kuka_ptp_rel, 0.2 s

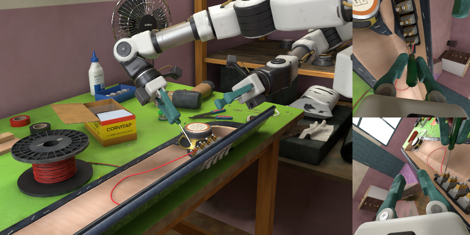R joints 18 116 73 105 -29 -15 -53, 353 276 169, 21 97 -13, 78 -25 -58, 22. L joints -6 94 -68 41 -130 -109 27, 465 328 125, -71 2 -71, -62 47 63, 11. Torso joints 732. Camera -53 956 423, 59 -73 -35, -78 -62 -3

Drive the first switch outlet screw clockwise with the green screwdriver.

L: PTP_REL {A1 0.49, A2 1.22, A3 -2.40, A4 -1.40, A5 2.44, A6 -1.09, A7 23.10}
L: GRIP(0.0)
